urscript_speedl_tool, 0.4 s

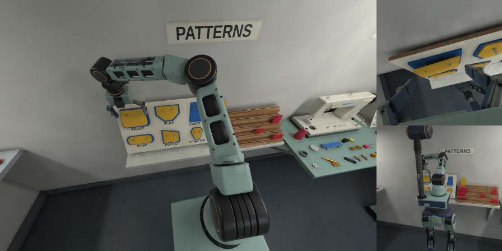R -312 476 507, -4 98 21, 99 0 17, 138. Base. Head -10 48. Camera 773, 0 74 67, 100 0 0

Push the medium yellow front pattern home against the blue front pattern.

speedl(in_tool([-0.003, 0.000, 0.000, 0.00, 0.01, 0.00]), a=5)
rq_move(50)
set_base([0.000, 0.000, 0.000])
set_head([0.00, 0.00])
